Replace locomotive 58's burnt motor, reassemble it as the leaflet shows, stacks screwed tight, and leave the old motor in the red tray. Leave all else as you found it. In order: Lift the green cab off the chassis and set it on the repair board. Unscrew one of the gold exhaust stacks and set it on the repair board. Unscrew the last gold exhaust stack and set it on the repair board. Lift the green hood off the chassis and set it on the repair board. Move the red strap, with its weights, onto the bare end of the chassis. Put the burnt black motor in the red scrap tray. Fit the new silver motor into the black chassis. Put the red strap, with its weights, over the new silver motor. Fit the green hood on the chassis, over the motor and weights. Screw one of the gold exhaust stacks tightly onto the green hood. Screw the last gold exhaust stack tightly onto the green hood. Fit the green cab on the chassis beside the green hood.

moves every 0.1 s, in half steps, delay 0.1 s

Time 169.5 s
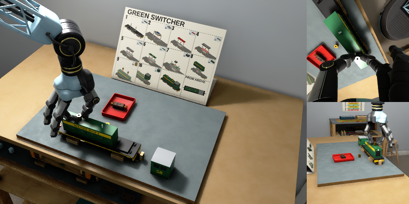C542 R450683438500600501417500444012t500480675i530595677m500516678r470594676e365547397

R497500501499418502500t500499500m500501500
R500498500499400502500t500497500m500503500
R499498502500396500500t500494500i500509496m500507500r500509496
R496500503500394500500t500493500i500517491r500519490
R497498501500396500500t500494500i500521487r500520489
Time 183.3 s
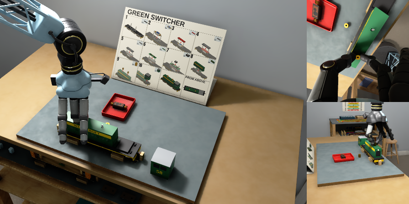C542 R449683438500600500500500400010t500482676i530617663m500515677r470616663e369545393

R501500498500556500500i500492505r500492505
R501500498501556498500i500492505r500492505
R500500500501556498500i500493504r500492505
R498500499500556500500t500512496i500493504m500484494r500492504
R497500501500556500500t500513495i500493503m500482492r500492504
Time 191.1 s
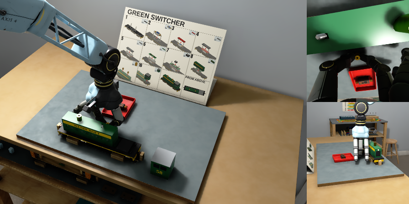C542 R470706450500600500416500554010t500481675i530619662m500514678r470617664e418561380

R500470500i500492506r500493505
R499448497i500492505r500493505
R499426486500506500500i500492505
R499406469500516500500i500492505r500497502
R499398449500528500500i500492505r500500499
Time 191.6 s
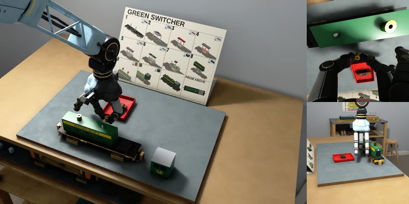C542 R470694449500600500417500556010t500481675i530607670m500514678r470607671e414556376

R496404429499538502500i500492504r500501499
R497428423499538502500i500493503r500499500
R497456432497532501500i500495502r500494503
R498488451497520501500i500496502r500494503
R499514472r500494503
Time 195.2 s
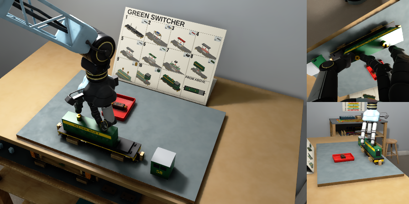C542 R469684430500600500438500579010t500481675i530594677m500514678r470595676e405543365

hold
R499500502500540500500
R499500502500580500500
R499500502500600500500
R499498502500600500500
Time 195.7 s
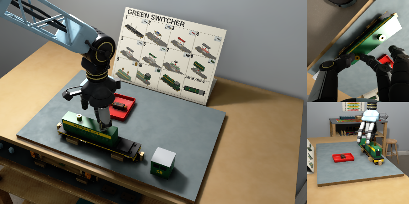C542 R469683430500600500478500597010t500481675i530594677m500514678r470595676e402543369

R499498502500602500500
R499500502500602500500
R499500502500602500500
R500500500500600500500
R500500500500600500500
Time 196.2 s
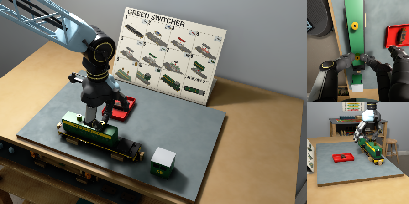C542 R469683431500600500555500584010t500481675i530594677m500514678r470595676e397544375

R500500500500600500500
R500500500500602500500
R500500500500602500500
R500500500500600500500
R500500500500600500500
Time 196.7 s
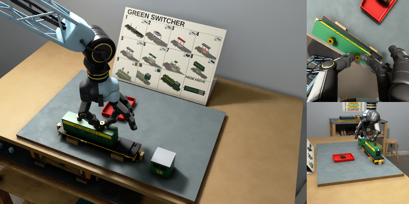C542 R469683431500600500600500510010t500481675i530594677m500514678r470595676e390545383

R500500500500600500500
R501500498500602500500
R500500500498602499500e476512530
R500500500498600499500
R501500498500600500500
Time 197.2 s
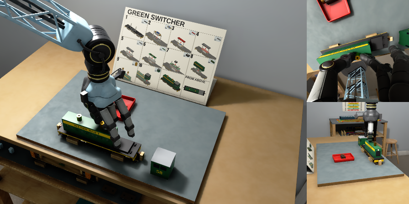C542 R469683431500600500570500428010t500481675i530594677m500514678r470595676e384548391

R499500497500602500500
R498500499501602498500
R498500499499600497500
R498500499498600499500
R498500499500600500500
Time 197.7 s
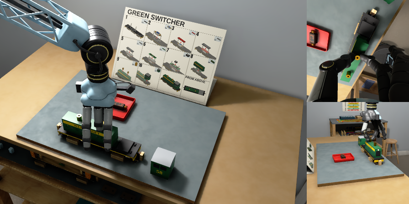C542 R469683431500600500488500401010t500481675i530594677m500514678r470595676e377552399

R498500499500600500500
R498500499500600500500
R498502499498600499500
R498500499498602499500
R497500501499584497500
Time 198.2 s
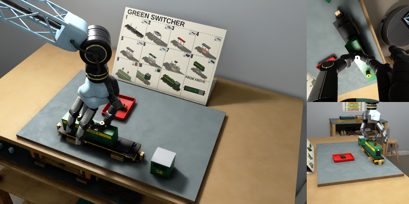C542 R469683431500600500416500446010t500481675i530594677m500514678r470595676e370559409

R498502499500546500500
R498500499
R500500500500500500500
R498500499
hold
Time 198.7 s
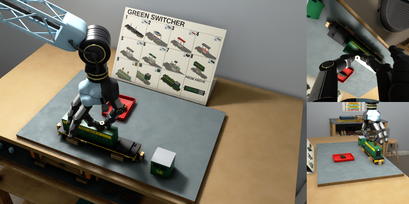C542 R468683431500600500404500474010t500481675i530594677m500514678r470595676e367562414

Rt500506498m500492498
Rt500502499m500497499
R500500500500498500500t500499500m500501500
R500502500500490500500
R500500500500480500500t500499500m500501500
R500500500500452500500t500499500m500501500
R500500500499422502500t500497500m500503500
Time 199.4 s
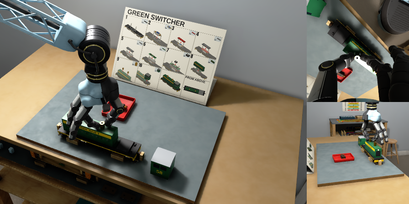C542 R468683431500600500407500464013t500479676i530594677m500516678r470595676e368561412

R500498500499404502500t500494500i500509496m500507500r500509496
R500498500502400501500t500493500i500519490m500507500r500519490
R500498500502400501500t500496500i500520489m500505500r500520488
R500498500500400500500t500499500i500516490r500516490
R500498500500400500500t500502500i500510492r500511491
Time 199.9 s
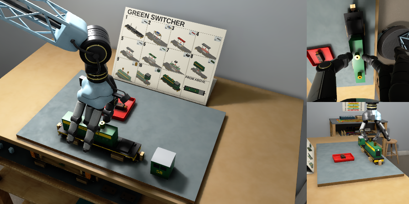C542 R468683431500600500457500410026t500473676i530610669m500522678r470610668e374555404

R499498502500400500500i500506495r500510492
R501498498499400502500i500505496
R500498500499400502500i500504496
R500498500502400501500i500505496r500501499
R498498499502400501500i500506495
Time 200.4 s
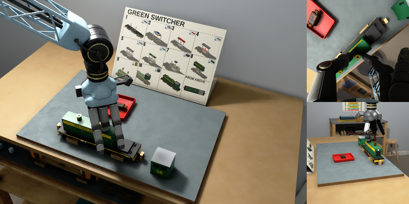C542 R469683431500600499543499410025t500474676i530619662m500523678r470624657e380549395

R498498499500400500500
R499500502500400500500
R500500500500400500500
R501500498499400502500
R500500500499400502500
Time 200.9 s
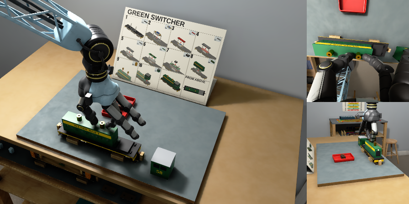C542 R468683430500600500597499476025t500475676i530624658m500523678r470624657e387546386

R499498502500400500500
R500498500502400501500
R499498497500400500500
R501500498499400502500
R500500500500402500500
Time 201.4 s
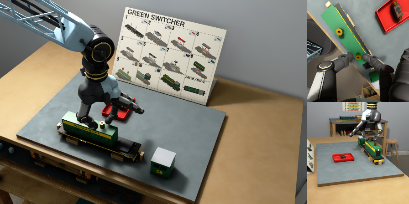C542 R469683430500600500580500560025t500475676i530624658m500523678r470624657e393544378

R500498500500402500500
R498498499500400500500
R500498500500400500500
R500500500500400500500
R502500501500400500500
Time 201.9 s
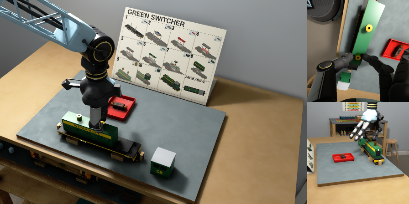C542 R468683430501600500504500600025t500475676i530624658m500523678r470624657e400543370

R500500500500400500500
R502500501500400500500
R500500500500400500500
R500498500500400500500
R501498498500402500500
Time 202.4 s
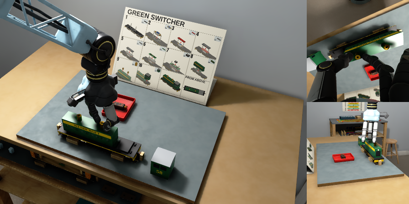C542 R469683430500600500425500566025t500475676i530624658m500523678r470624657e406543363

R501500498500402500500
R500502500500400500500
R500500500500400500500
R502498501501400498500
R502498501501410498500
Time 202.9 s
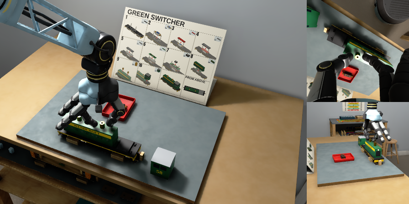C542 R469683430500600500401500483025t500475676i530624658m500523678r470624657e413545355

R500500500500444500500
R500500500500478500500
hold
hold
Rm500499500
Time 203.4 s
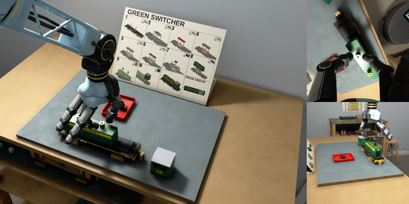C542 R469683430500600500418500443025t500475676i530624658m500523678r470624657e417546351

R499502497500502500500t500504500m500496500
R499500497500504500500t500505500m500495500
Rm500495500
R500500500t500505500m500495500
Rt500505500m500495500
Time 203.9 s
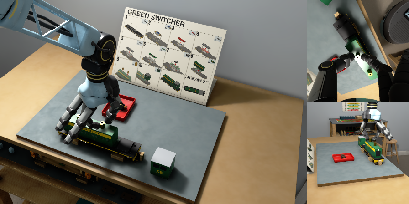C542 R469683429500600500417500445016t500479676i530624658m500518678r470624657e416546351

Rt500505500m500498500
Rt500501500m500497499
R500500500500506500500t500503498i500499501m500492497r500497503
R498500499500540500500t500506497i500495505m500488495r500493506
R497500501499578502500t500507497i500491508m500487495r500493506
R499500502499600502500t500507497i500491507r500492506
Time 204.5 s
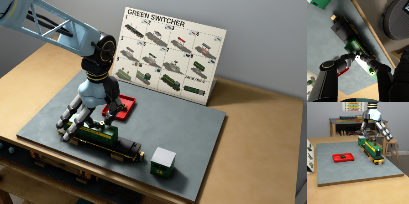C542 R469683429500600500408500461011t500481676i530620661m500515678r470621661e416546352

R499500502500602500500i500492506r500492506
R500498500500602500500i500492506r500492506
R500498500500602500500i500492505r500492505
R500500500500602500500i500493504r500492505
R500498500500602500500i500497502r500493504
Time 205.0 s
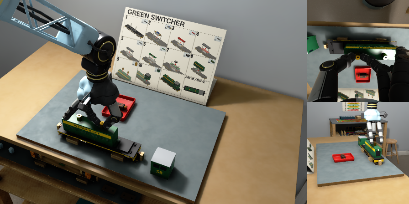C542 R469683430500600500412500548010t500482675i530608670m500515678r470609669e408544360

R500498500500602500500i500495503r500492504
R500498500500600500500
R500498500500600500500i500497502r500494503
R500498500500602500500i500498501r500494503
R501498498500602500500
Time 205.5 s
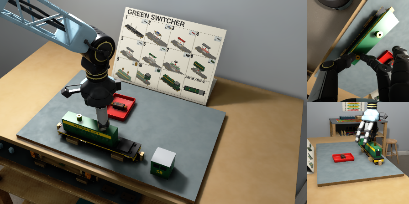C542 R469683430500600500483500598010t500482675i530603673m500515678r470599674e401543368

R501498498500602500500i500500499
R501500498500602500500i500499500
R499500497500602500500i500498501
R499498497500600500500i500495502r500499500
R499500497499600502500
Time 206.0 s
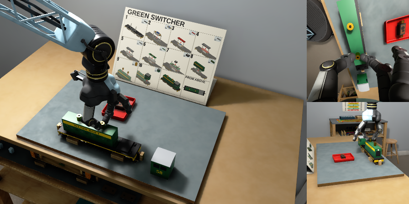C542 R469683430500600500567499575010t500482675i530600674m500515678r470595676e395543376

R500500500499602502500
R500500500500602500500i500497501
R498500499498602499500
R499500497498602499500
R498500499500602500500
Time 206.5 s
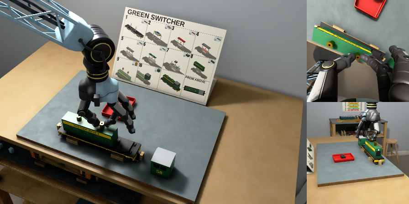C542 R469683430500600500599500485010t500482675i530595676m500515678r470594676e387546385

R498500499500602500500
R498500499500600500500e477510529
R499500502498600499500
R498500499500602500500
R498500499500602500500
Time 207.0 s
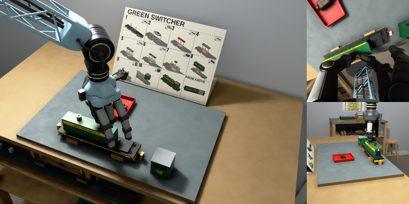C542 R469683431500600500558500418010t500482675i530594676m500515678r470594676e383548392

R498500499500602500500
R497500501498602499500
R497500501498602499500
R497500501499600497500
R498500499501600498500
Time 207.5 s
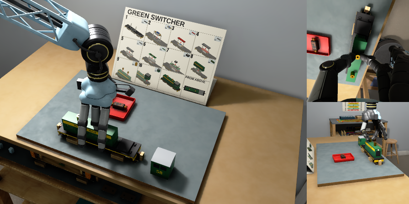C542 R469682431500600500471500404010t500482675i530594676m500515678r470594676e375553401

R498500499500602500500
R500500500500602500500
R500500500498600499500
R498500499500586500500
R500502500500550500500
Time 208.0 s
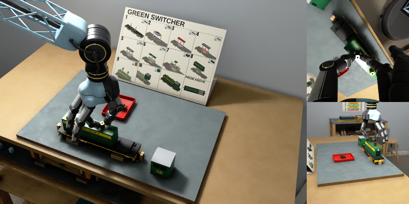C542 R469682431500600500408500461010t500482675i530594676m500515678r470594676e368560411

R500500500500518500500
Rt500506498m500490496
Rt500504499m500493497
Rt500502500i500503499m500496499r500504499
Rt500501500i500502499m500498500r500502499
R500500500500498500500t500500499i500499500m500499500r500499500e494506506
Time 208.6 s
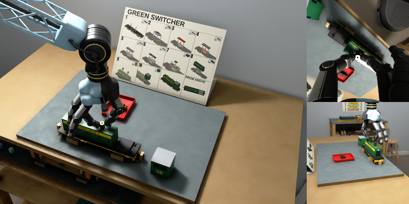C542 R469682431500600500403500475011t500481676i530596676m500515678r470597676e367563414

R500500500500492500500i500498501m500500499e492510510
R500502500500484500500t500499499m500500499e494510510
R500500500500458500500t500499500m500501500
R500500500500428500500t500498500m500502500
R500500500500408500500t500494500i500505497m500506500r500506498
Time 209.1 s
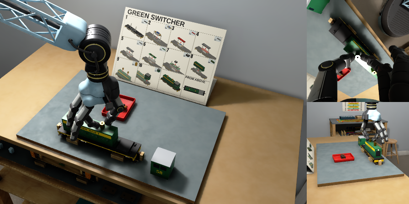C542 R469683431500600500414500448015t500479675i530594676m500517678r470594676e367562413

R500500500500404500500t500493501i500517491m500508500r500515492
R500498500500406500500t500495501i500520489m500505500r500521488e531464453
R500498500499404502500t500499500i500519488r500519488
R500498500501402503500t500501500i500515489r500516489
R499498502502400501500i500511491r500510492
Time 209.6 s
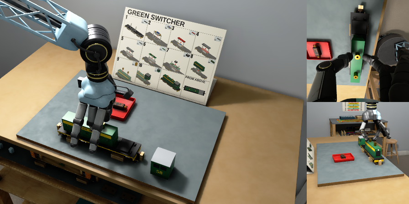C542 R469683431500600500474500403026t500474676i530615665m500523678r470616664e373555405

R498498499500400500500r500506495
R499498497500400500500r500504497
R500500500499400502500
R500500500501400503500i500501499
R500498500502400501500
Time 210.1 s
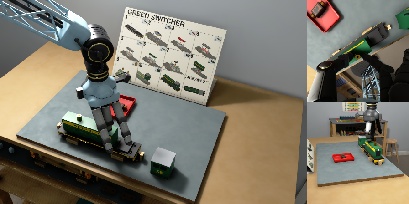C542 R469683431500600499558500419025t500475676i530624657m500523678r470624657e380550395

R500498500502400501500
R497500501500400500500r500502498
R499500502500400500500
R498498499500400500500
R499500497500400500500
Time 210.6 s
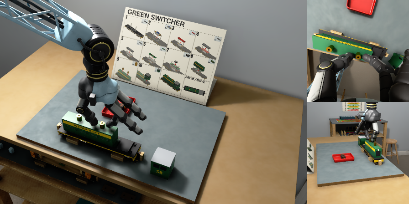C542 R469683431500600500600500494025t500475676i530625657m500523678r470623659e387546386

R500500500500400500500
R500500500500400500500
R500498500499400502500
R499500497499402502500
R500500500500402500500
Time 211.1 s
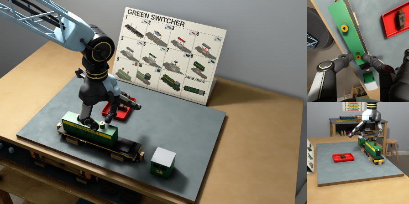C542 R469683430500600499567500574025t500475676i530625657m500523678r470623659e393544378

R500500500500400500500
R500498500500400500500
R500500500500400500500
R500500500500400500500
R500500500500400500500
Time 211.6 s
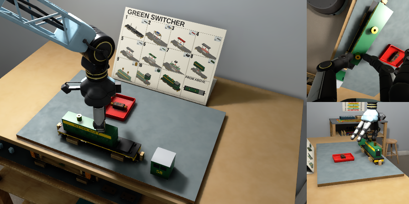C542 R469683430501600500477500597025t500475676i530625657m500523678r470623659e400543369

R500500500500400500500
R501500498500400500500
R501500498500400500500
R500500500500400500500
R500500500500400500500
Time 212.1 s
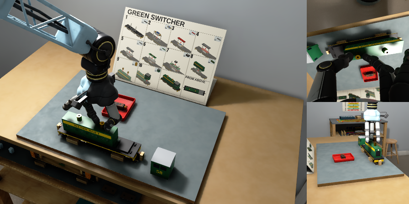C542 R469683430501600500414500551025t500475676i530625657m500523678r470623659e406543363

R500500500500400500500
R501500498500400500500
R500500500500400500500
R500500500500402500500
R502500501500430500500
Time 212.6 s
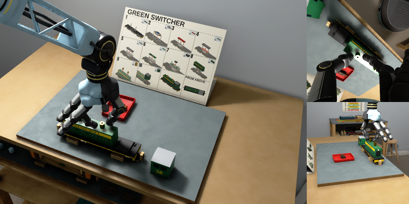C542 R469683430500600500406500465025t500475676i530625657m500523678r470623659e413545355

R500500500500468500500
hold
R497500501500500500500
R500500500
Rt500502500m500498500r500502498
R500500500500502500500t500504500m500495500
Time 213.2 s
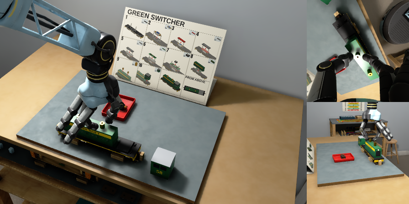C542 R469683430500600500417500444025t500475676i530625657m500523678r470623659e416546353

Rt500504500
R501500498500502500500t500504500m500495500
Rt500504500m500495500
Rt500504500m500495500
Rt500504500m500499500
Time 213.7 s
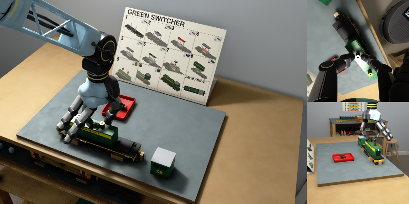C542 R469683429500600500416500445014t500480676i530625657m500517679r470622659e416546353

Rt500501500m500497499
R499500502500512500500t500503499i500496503m500492497r500501499
R499500502500546500500t500506497i500493506m500487495r500496503
R499500502500580500500i500493506r500492506
R500498500500598500500t500507497i500492506m500487495r500491507
R500498500500602500500i500492506r500494504
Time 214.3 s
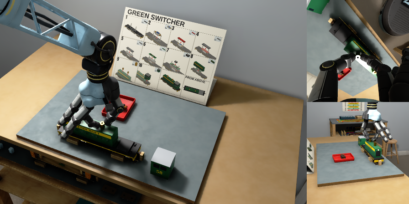C542 R469683430500600500404500472011t500482675i530619661m500516678r470616665e413545355

R500498500500602500500i500492506r500498501
R500498500500602500500i500492505
R500498500500602500500i500492505r500502498
R500498500500602500500i500492505
R500498500500600500500i500492505
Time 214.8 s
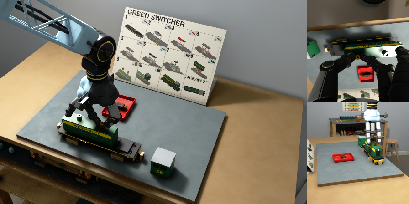C542 R469683430500600500418500558010t500482675i530607670m500516678r470604673e406544363

R500498500500600500500i500492504r500505497
R500498500500602500500
R500498500500602500500i500496502
R500498500500602500500i500496502
R500498500500602500500
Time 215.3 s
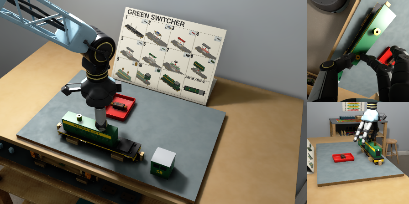C542 R469683430500600500494500600010t500482675i530598675m500515678r470607671e399543371

R500498500500602500500
R498498499500600500500
R498498499500600500500
R499498497500602500500
R498500499500602500500
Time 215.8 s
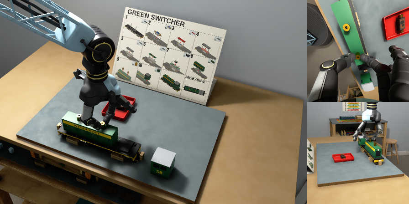C542 R469683430500600500574500567010t500482675i530595677m500516678r470607671e393544378

R498500499500602500500
R500498500500602500500
R500498500500602500500
R498500499500602500500
R498500499500602500500
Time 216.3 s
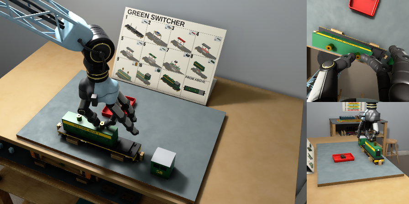C542 R469683431500600500598500483010t500482675i530595677m500515678r470607671e386546387

R498498499500600500500
R500498500500600500500
R498500499498602499500
R498500499498602499500
R500500500500602500500
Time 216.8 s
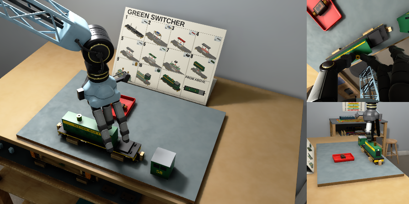C542 R469683431500600500548500412010t500482675i530595677m500515678r470607671e380550396

R500500500500602500500
R500500500500602500500
R499500502498600499500
R500500500499600497500
R500500500499602497500
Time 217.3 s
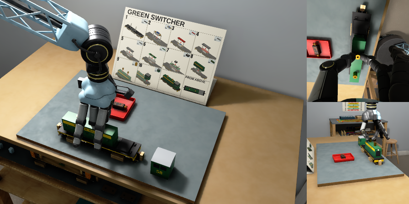C542 R469683431499600500461500408010t500482675i530595677m500515678r470607671e373556405

R500500500501602498500
R500500500500600500500
R500500500500582500500
R500500500500546500500
R500500500500516500500
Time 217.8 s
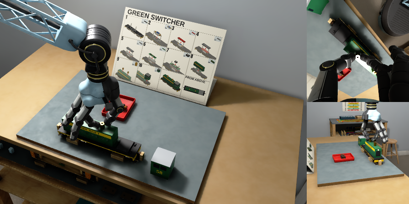C542 R469683431500600500405500469010t500482675i530595677m500515678r470607671e366564415

hold
Rt500504499m500492497
Rt500503499i500501499m500495498r500501499
R500500500500498500500t500501500m500498500
R500500500500496500500t500500499i500501500m500499500r500501500
